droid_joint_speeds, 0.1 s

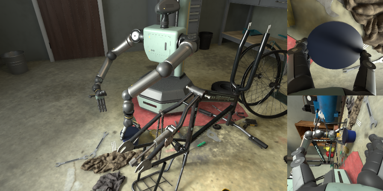R joints 14 57 -47 76 -9 54 -150, 537 -268 201, 48 87 -5, 13 -13 -98, 126, tips 0 -90 135, 23 88 137, 0 89 137, -23 89 137. L joints 78 -2 -123 45 -57 14 -48, 615 55 93, 0 0 -100, 98 -21 0, 126, tips 0 78 144, 23 -75 146, 0 -78 144, -23 -75 146. Torso joints 114. Camera 1340 685 1002, -70 -49 -53, -56 83 -2

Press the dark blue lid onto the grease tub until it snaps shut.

[0.00, 0.00, 0.00, 0.00, 0.00, 0.00, 0.00, 0.00, 0.000, 0.000, 0.000, 0.000, 0.000, 0.000, 0.000, 0.000, 0.000, 0.000, 0.000, 0.000, 0.00, 0.00, 0.00, 0.00, 0.00, 0.00, 0.00, 0.02, 0.000, 0.000, 0.000, 0.000, 0.000, 0.000, 0.000, 0.000, 0.000, 0.000, 0.000, 0.000, 0.000]
